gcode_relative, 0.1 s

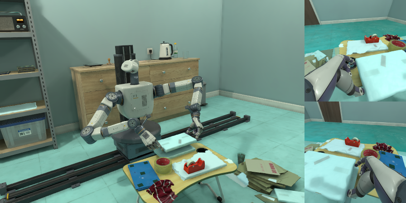R 548 -100 343, 3 56 -83, 99 -11 -3, 53, tips 10 0 124, 19 94 125, 6 44 75, -10 40 66, -22 40 59. L 562 172 345, -1 -57 -82, -100 -3 4, 49, tips 13 0 124, 21 -93 125, 5 -35 75, -10 -33 67, -20 -34 61. Base. Camera 1568 -718 978, -83 48 -27, 51 86 -5

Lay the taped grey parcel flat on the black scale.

T1 G91 G1 X0.6 Y-3.3 Z11.7 A0.0 B0.0 C0.0 S53.3
T1 M100 (thumb) 1.8 0.1 -0.7
T1 M100 (index) 0.2 -1.3 -0.3
T2 G91 G1 X-0.1 Y-3.0 Z13.6 A0.0 B0.0 C0.0 S48.1
T2 M100 (thumb) 1.3 -0.2 -0.1
